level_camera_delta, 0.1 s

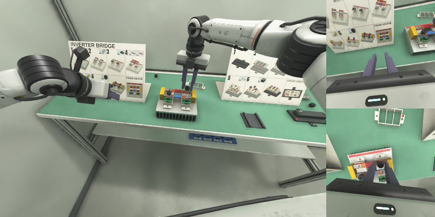R 124 363 487, 0 100 0, 90 0 -44, 31. L -213 324 372, 9 77 64, 99 0 -14, 32. Base. Camera 473, 0 73 68, 100 0 0

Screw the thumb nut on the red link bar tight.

R500500500500447500500 B500500500
